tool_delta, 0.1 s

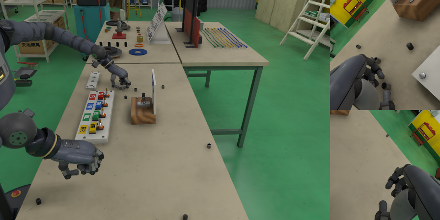R -196 497 473, 6 100 2, 87 -6 48, 15, tips 17 26 106, 17 68 108, 7 44 74, -10 40 66, -21 39 59. L -215 617 1203, 6 100 -1, -99 6 16, 14, tips 17 -27 106, 17 -68 107, 7 -44 74, -10 -40 66, -21 -39 60. Base. Camera 621, 2 52 85, 100 -3 0

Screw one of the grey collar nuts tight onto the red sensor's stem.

R500500500500500500499t500499501i500500500m500500500r500500500l500500500 L500500504500500500501t500500500i500500500m500500500r500500500l500500500 B500500500
